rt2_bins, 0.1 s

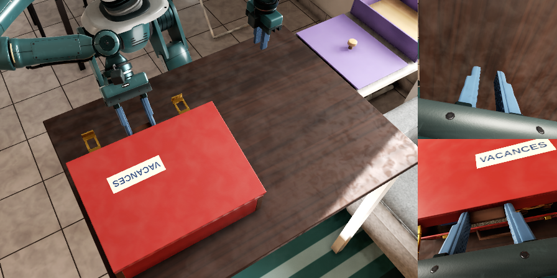R 477 -215 168, 67 -5 -74, -6 -100 1, 50. L 367 247 139, 0 0 -100, 100 -2 0, 22. Base. Camera 1062 -400 924, -49 33 -81, 55 83 0

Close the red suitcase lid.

0 127 128 123 128 130 128 155 128 128 128 128 128 128 204 128 128 128
